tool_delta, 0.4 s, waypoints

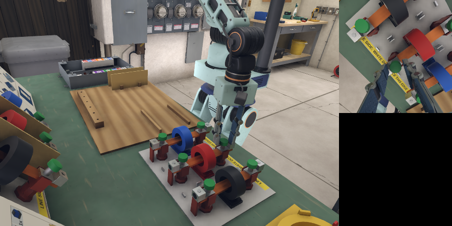R 186 388 567, 0 100 0, -99 0 -17, 36. Base. Camera 491, 3 48 87, 100 -5 0

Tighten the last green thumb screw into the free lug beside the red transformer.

R500501500500500495464 B500500500
